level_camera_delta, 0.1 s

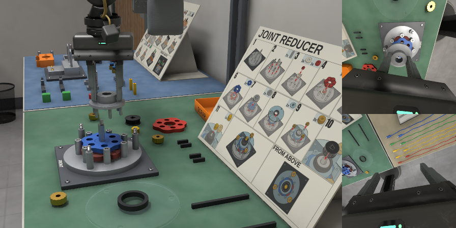R -13 28 308, 0 100 0, 16 0 -99, 110. L -127 245 790, 0 100 0, -100 0 -7, 38. Base. Camera 398, 0 34 94, 100 -1 0

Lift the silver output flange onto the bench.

R501501500 L548496486500500500462 B500500500
